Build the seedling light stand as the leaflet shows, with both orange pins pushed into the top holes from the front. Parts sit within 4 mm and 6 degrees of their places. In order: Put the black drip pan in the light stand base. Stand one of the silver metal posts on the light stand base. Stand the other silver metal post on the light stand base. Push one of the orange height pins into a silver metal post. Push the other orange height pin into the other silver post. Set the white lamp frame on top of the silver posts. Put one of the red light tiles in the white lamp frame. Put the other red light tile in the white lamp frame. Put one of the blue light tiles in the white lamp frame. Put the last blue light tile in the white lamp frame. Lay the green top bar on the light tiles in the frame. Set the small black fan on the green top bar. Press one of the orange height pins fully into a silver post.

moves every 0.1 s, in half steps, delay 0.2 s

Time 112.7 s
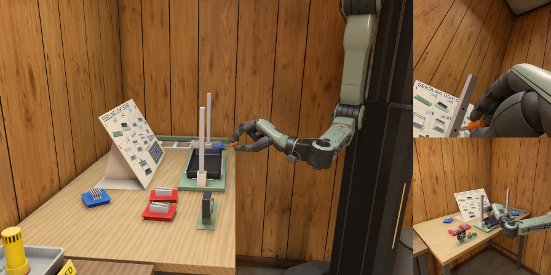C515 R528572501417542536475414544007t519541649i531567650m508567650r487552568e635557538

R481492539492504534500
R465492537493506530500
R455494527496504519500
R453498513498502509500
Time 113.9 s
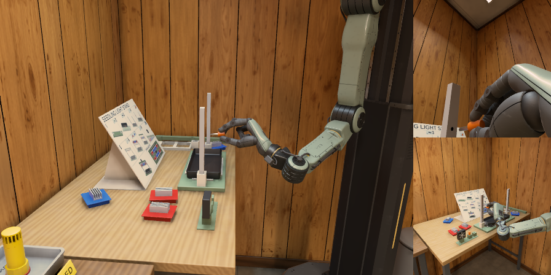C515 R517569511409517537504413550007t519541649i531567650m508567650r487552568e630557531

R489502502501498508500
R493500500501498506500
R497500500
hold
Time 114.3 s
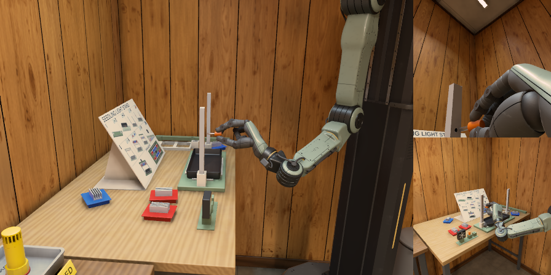C515 R515569511407511536509413549007t519541649i531567650m508567650r487552568e627557529

hold
hold
R497500500500500497500
hold
R494498501
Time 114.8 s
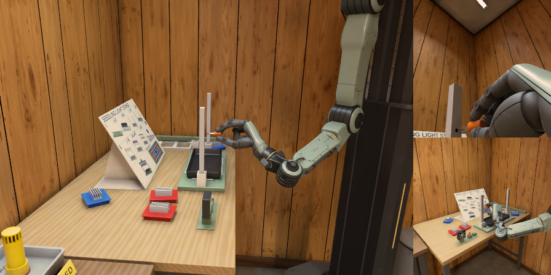C515 R514569511407511536508413549007t519541649i531567650m508567650r487552568e627557529

R492498501
R490500500
R490502500
R492500501
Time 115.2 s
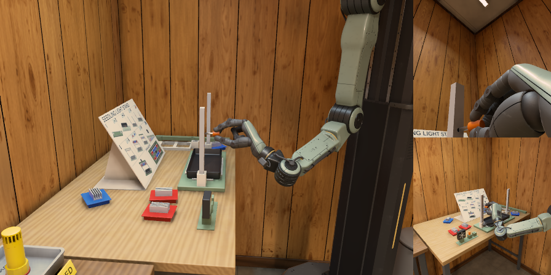C515 R513569511407512536508413549007t519541649i531567650m508567650r487552568e627557529

R492500501
hold
hold
Rt504510497
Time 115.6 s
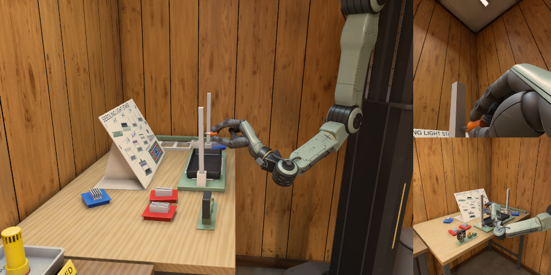C515 R511569512407512536508413549007t519541649i531567650m508567650r487552568e625557528

hold
hold
R496498499
R492498501
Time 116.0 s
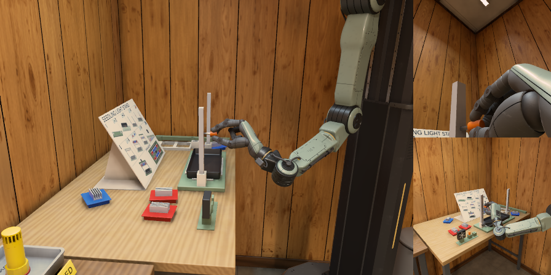C515 R511569512407512536508413549007t520541649i531567650m508567650r487552568e626557528

R490500500
R490500500500502497500
R490500500
R492500501
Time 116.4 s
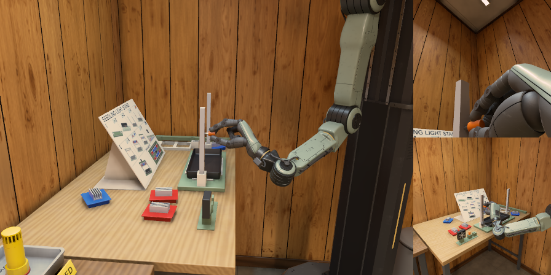C515 R509569512408513536508413550007t520541649i531567650m508567650r487552568e624557527

R492500501t502510498m500498500
R490500500
R490500500
R490498500
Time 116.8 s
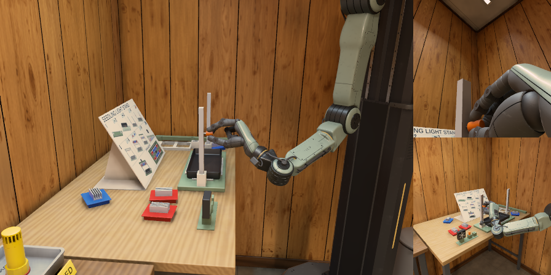C515 R507569512408513537507413550007t520541649i531567650m508567650r487552568e623557526

R490498500
R492500501
R494500501
hold
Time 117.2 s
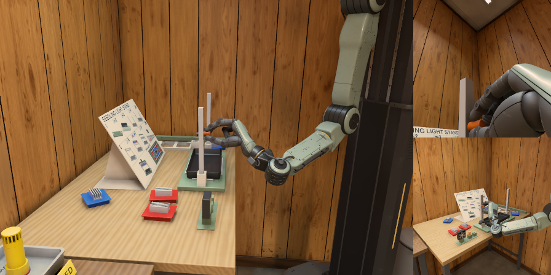C515 R505568512408513537507413549007t519541649i531567650m508567650r487552568e622557525

hold
R499500502
hold
R497500500
hold
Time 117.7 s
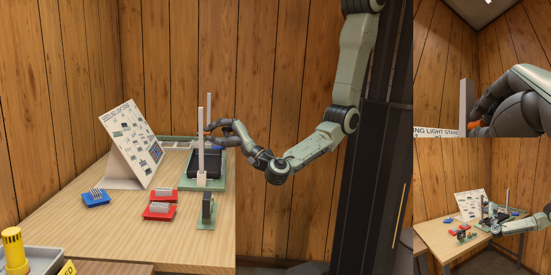C515 R505568512408513536507413550007t519541649i531567650m508567650r487552568e622557525

Rt502506498i499495498m500499499
Rt500501500i500499500m500499500
Rt500499500i500501500m500501500
hold
Rt500499500i500501500m500502500
Ri500502500
Rt500496500i500505500m500505500
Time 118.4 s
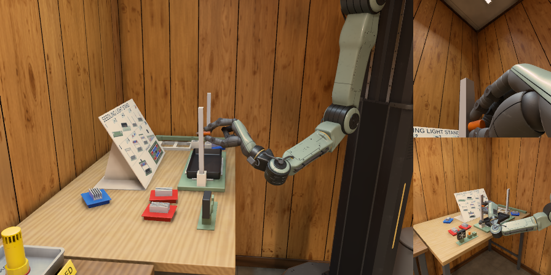C515 R505568512408513536507413550010t519539649i531568650m508569650r487552568e622557525

Rt501493499i500511499m500508499r500498505
Rt501492499i500514499m500510499r500497508
Rt500496500i499513499m500506500r500497508
Rt500499500i499504500r500499506
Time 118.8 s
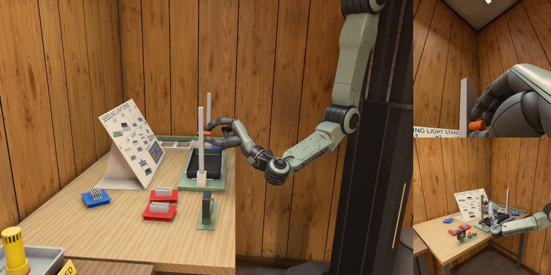C515 R505568512408513536507413550025t519533649i531577649m508576650r487550572e622557525

Rt500501500i500498501r500499504
R508500499i500496501r500500503
R528500499t500501500
R549500494501500496500t500498500i500501500m500503500
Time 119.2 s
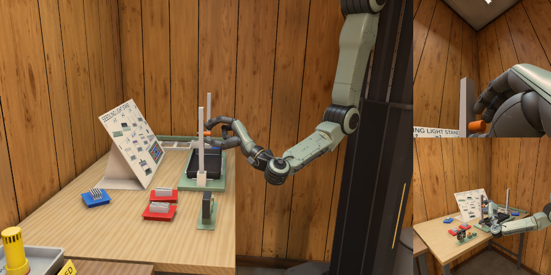C515 R506568512408513537507413550029t519532649i531581650m508579650r487548579e622557526

R567502487502498491500
R568502478502496484500
R550504470503492475500
R528504466505492469500
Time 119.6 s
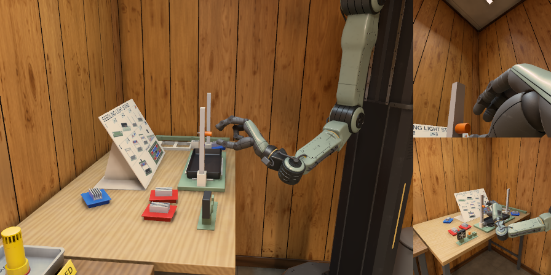C515 R519569509408520535500413549032t519531649i531581650m508582650r487549579e631557533

R511504466505492466500
R503506465503494465500
R498506466503494465500
R495504469505494466500
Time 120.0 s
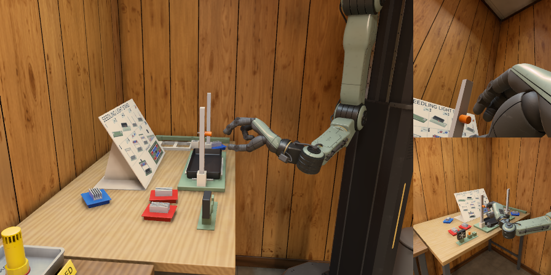C515 R523571501414541531476414546033t519530649i531582650m508582650r487549579e635557537

R493504470505494466500
R490506470503496465500
R486506472503498465500
R485506474505498466500
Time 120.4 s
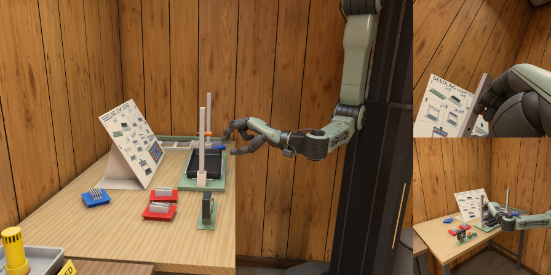C515 R522573494427561530452423542033t519530649i531582650m508582650r487549579e633557536

R483506473505496466500
R483508473506496465500
R480508473506498465500
R477508473505498466500
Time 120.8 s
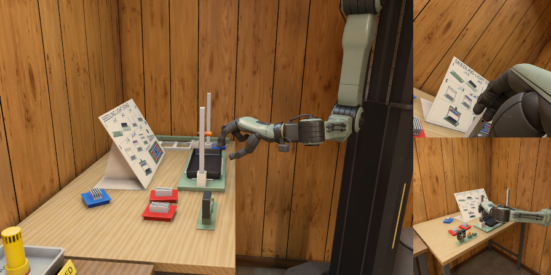C515 R519576488445577532432437538033t519530649i531582650m508582650r487549579e627557529

R476510472505496466500
R476510472508496466500
R473512473508496466500
R471514471507494468500
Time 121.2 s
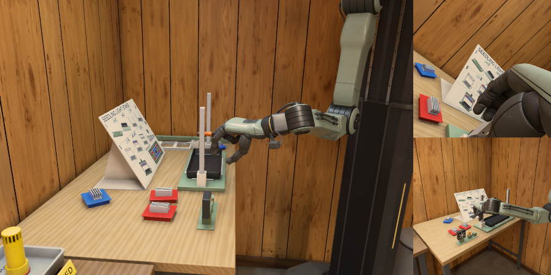C515 R514579482466587535417455533033t519530649i531582650m508582650r487549579e618556519

R471518471505494466500
R471520471505496466500
R470522473505496466500
R470532473505494466500
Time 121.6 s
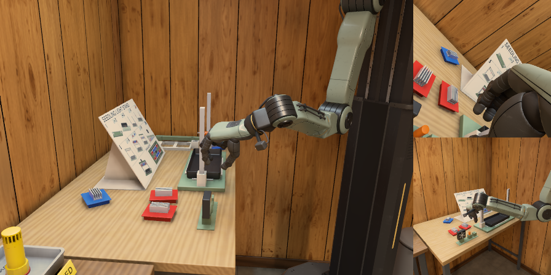C515 R509583476489592538407476528033t519530649i531582650m508582650r487549579e606552508

R472550474503494470500
R478560479501496476500
R486556489501498486500
R495542496499498494500
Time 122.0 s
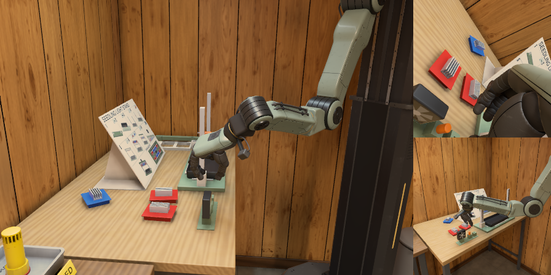C515 R504593471509591541403498525033t519530649i531582650m508582650r487549579e594546500

R501520498
hold
hold
hold
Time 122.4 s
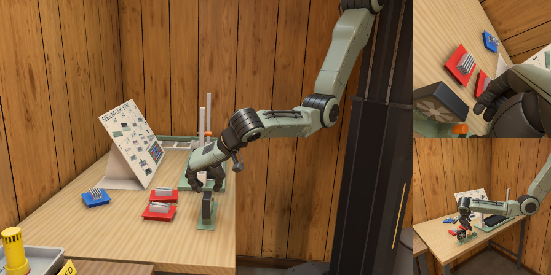C515 R503599470511590541403501524033t519530649i531582650m508582650r487549579e593545499

R502518501499500502500
R506534502
R506538502
R502534501
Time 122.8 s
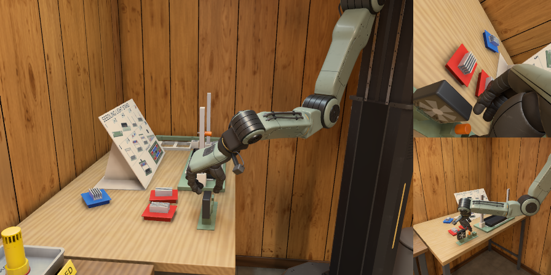C515 R504603470510591541403500524033t519530649i531582650m508582650r487549579e593546500

R500522500
hold
hold
Rt500502500i500498500m500498500
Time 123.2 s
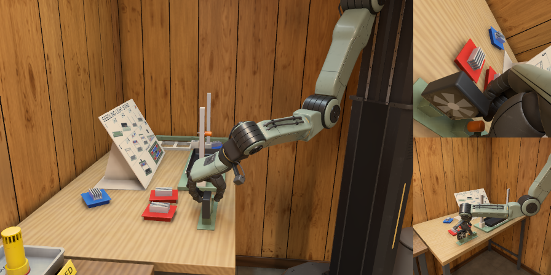C515 R504607470510591541403500524033t519530649i531582650m508582650r487549579e593546500

Rt500505500i500495500m500494500
Rt500505500i500495500
Rt500505500i500494500m500494500
Rt500504500i500494500m500494500
Rt500504500i500494500m500494500
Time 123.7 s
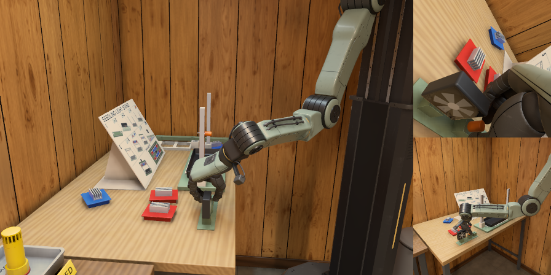C515 R504607470510591541403500524022t519535649i531576650m508576650r487549579e593546500

Rt500504500i500494500m500494500
Rt500504500i500494500m500494500
Rt500504500i500494500m500494500
Rt500499500i500499500m500497500
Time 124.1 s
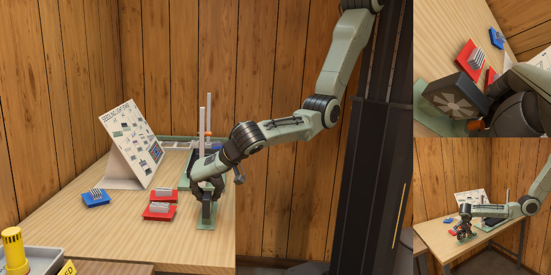C515 R504607471510591541403500524011t520539649i531569650m509569650r487549579e593546500

Rt500505499i499498499m499498499
Rt501510497i499497498m499497497r500500497
Rt501511497i499496498
Rr500500496
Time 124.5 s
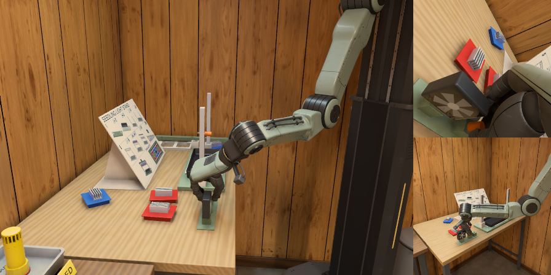C515 R504607471510591541403500524009t519540649i531568650m508567650r487549579e593546500

Rt501510497i499494498m500495498r500500497
Rr500500497
Rr500500497
R500496500r500500497
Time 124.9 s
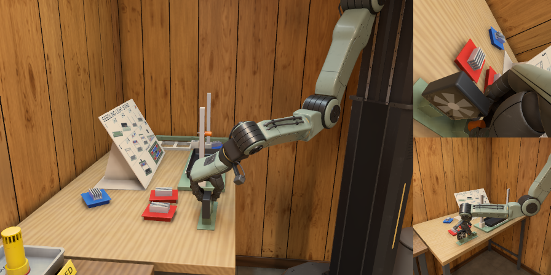C515 R504607471510591541403500524007t520541648i531568650m508567650r487549574e593546500

R500482500r500501497
R500466500i498494498m500494498r500501497
R500458500499502502500t501510497r500501497
R496452502
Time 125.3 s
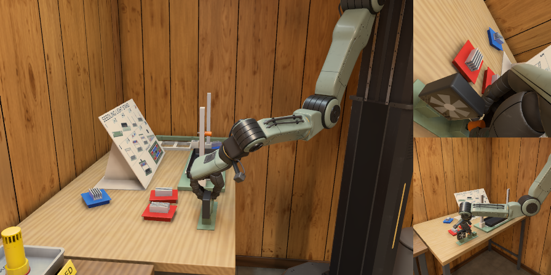C515 R504604470510591541403500524007t520541648i531568650m508567650r487550570e594546500

R485436507494504505500r500501498
R472420514487508510500
R463412527484512515500
R457410535479514519500
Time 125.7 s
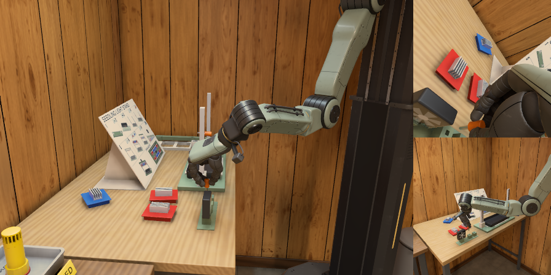C515 R501590472507593535404497527007t520541648i531568650m509567650r487551568e593546501

R456412540477514521500
R460416545476516522500
R462418551477516525500
R466422557478516523500
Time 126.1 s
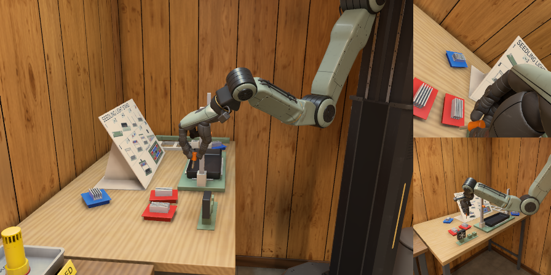C515 R491570480495598518409488539007t520541648i530568650m509567650r487551568e591547506

R474428563476516522500
R481432570475514521500
R488440580473514520500
R496446586471516519500
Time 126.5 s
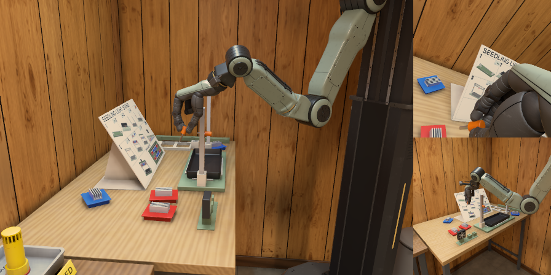C515 R484554493479598500417482552007t520541648i530568650m509567650r487551568e590548512

R505452591473516517500
R515460593471514516500
R525468593469512515500
R534474595470512513500
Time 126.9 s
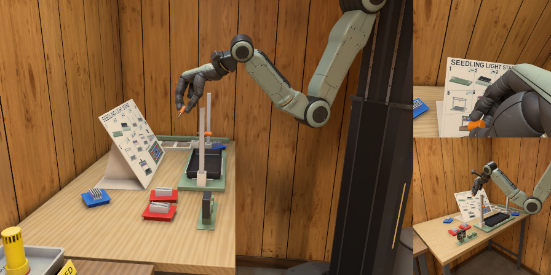C515 R484543512465592482426484565007t520541648i530568650m509567650r487551568e594551522

R540480597470516513500
R545484598469518512500
R547490597471520509500
R550496597474522508500
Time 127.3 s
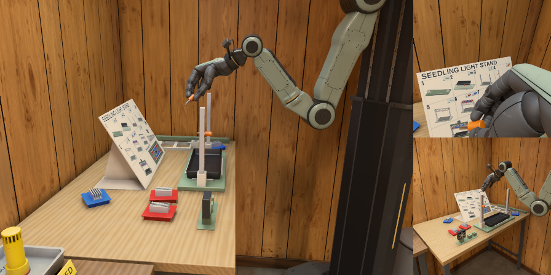C515 R493537533453581465435494576007t520541648i530568650m509567650r487551568e604554531

R550502594477526508500
R548506593478528506500
R548514590478528503500t500510497i499494498r499501500
R550518587479530502500
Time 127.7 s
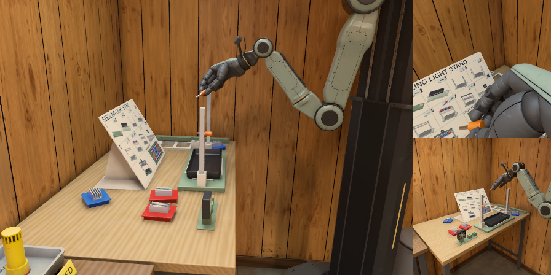C515 R504537554441571460450507586007t520541648i530568650m509567650r487551568e615556535

R550522584480532503500
R548524580480532503500
R550528574480530503500
R549532571480530503500
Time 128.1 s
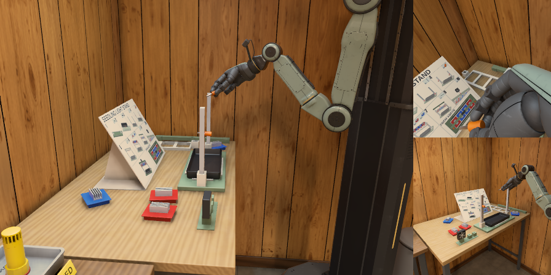C515 R514541573431562464471521593007t520541648i531567650m509567650r486552568e624557533

R546534566478528506500
R543538559477528508500
R540544554477526508500
R533548549477526511500
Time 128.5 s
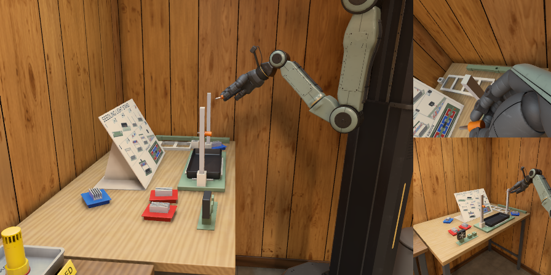C515 R524548588421553470489537592007t519541648i531567650m509567650r486552568e631557529

R525554543475524514500
R516560539475522517500
R505562536477522515500
R493556532479522515500
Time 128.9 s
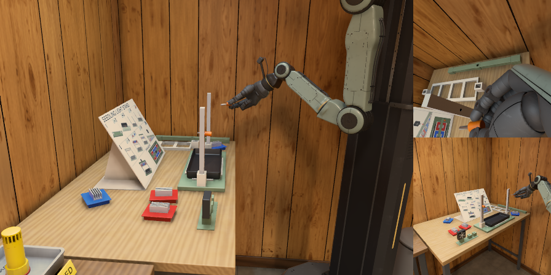C515 R530559598411538476500553585007t519541648i531567650m509567650r486552568e635557524

R475540524484516511500
R460522513491510506500
R471508506
hold
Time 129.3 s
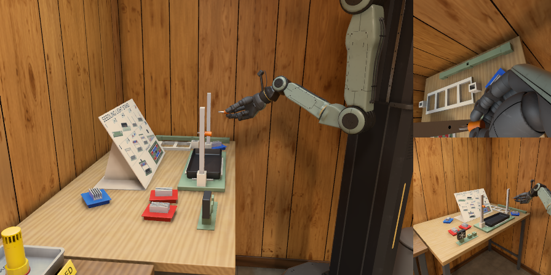C515 R526567603406528482504563577007t519541648i531567650m509567650r486552568e635557524

R501500498
hold
hold
hold
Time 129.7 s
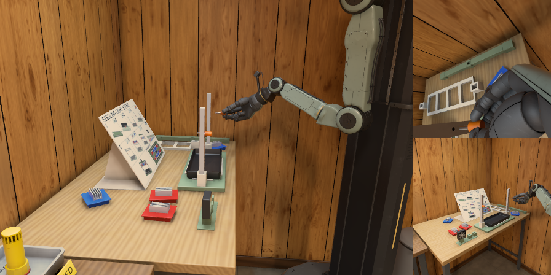C515 R524568604405528483505564577007t519541648i531567650m509567650r486552568e634557526

R489504502500502500500
R479504502502504501500
R483502500
hold
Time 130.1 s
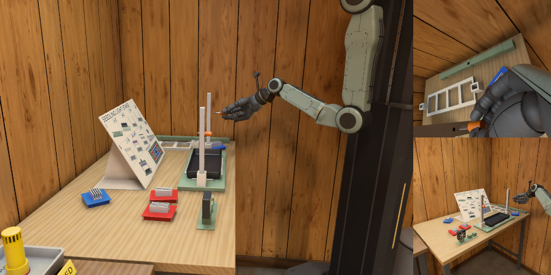C515 R521569604405528485506563577007t519541648i531567650m509567650r486552568e633557527

hold
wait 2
R497498500499500502500
R494498501
R493500500
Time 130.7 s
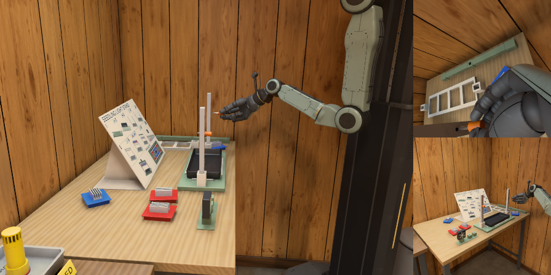C515 R520569604405527485506563577007t519541648i531567650m509567650r486552568e633557527

R491500498t500511497i499495499
R490500500
R492500501
R492500501
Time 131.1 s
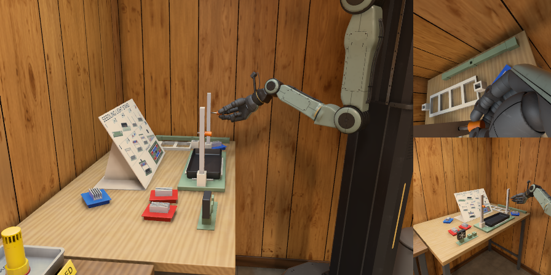C515 R519568604405527485506564577007t519541648i531567650m509567650r486552568e632557528

R494500501
R497498500
hold
hold
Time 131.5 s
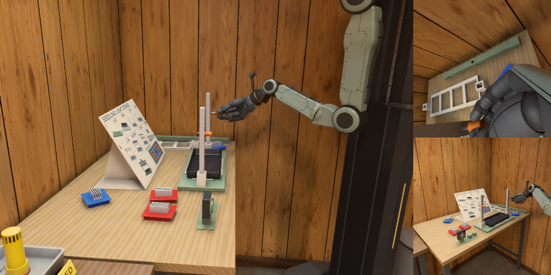C515 R517569604405527485506564577007t519541648i531567651m509567650r486552568e631557529

R500500500
R498500499
R494500501
R490500500
R490500500500502497500
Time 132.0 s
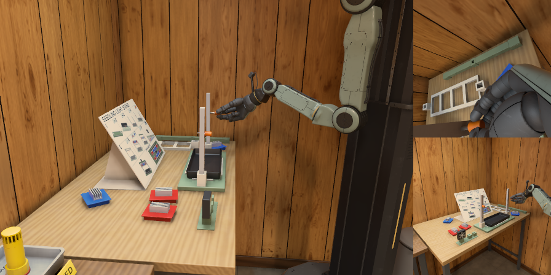C515 R516568604405527485506564577007t519541648i531567651m509567650r486552568e631557529

R490500500
R490498500
R491500498
R491500498500500497500
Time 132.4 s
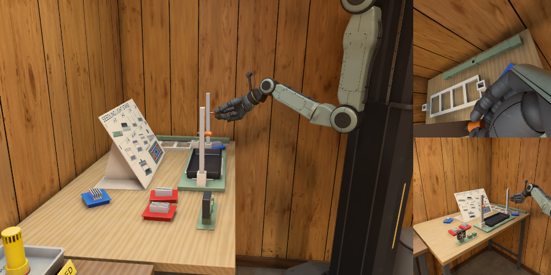C515 R514568605405528486507564577007t519541648i531567651m509567650r486552568e629557530

R490500500
R490500500501502498500
R492500501
R490500500
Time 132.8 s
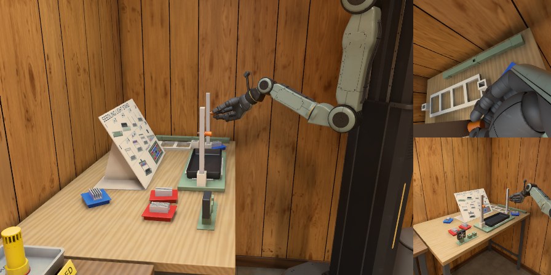C515 R512568605405529486508563577007t519541648i531567651m509567650r486552568e628557532

R493500500498500499500
R496500499
hold
hold
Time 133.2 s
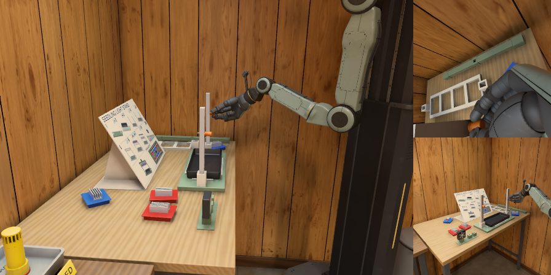C515 R511568605405530487509564577007t519541648i531567650m509567650r486552568e627557532

R498500499
hold
hold
hold
R500500500
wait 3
Rt501510497
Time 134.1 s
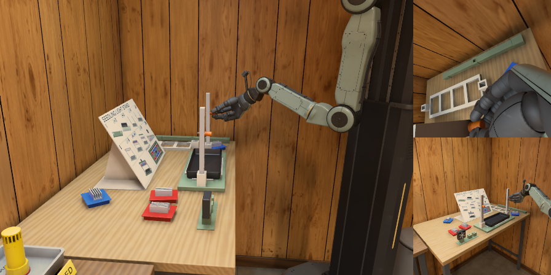C515 R511568605405530486509564577007t519541648i531567650m509567650r486552568e627557532

Rt500505499i500498499m500497499
Rt500499500i500501500m500501500
hold
Rm500501500
Rt500499500i500501500m500501500
Rt500499500i500502500m500502500
